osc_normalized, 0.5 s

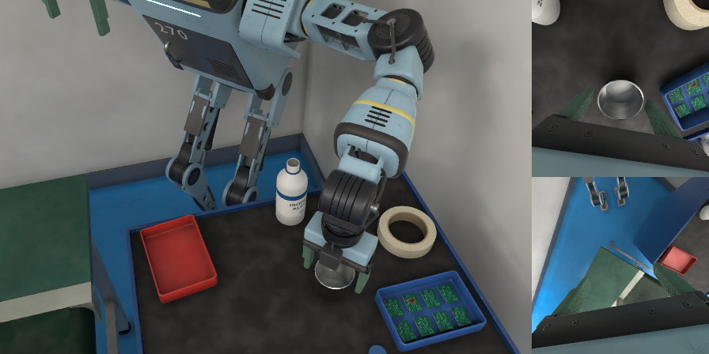R 432 14 1227, 0 0 -100, 0 100 0, 110. L 499 582 922, 0 0 -100, 1 100 0, 90. Camera 978 713 1699, -59 -33 -74, -49 87 0

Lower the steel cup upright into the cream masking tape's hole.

[0.000, 0.000, 0.000, 0.000, 0.000, 0.000, -1.00, -0.005, 0.002, 0.000, 0.000, 0.000, 0.000, -0.15]
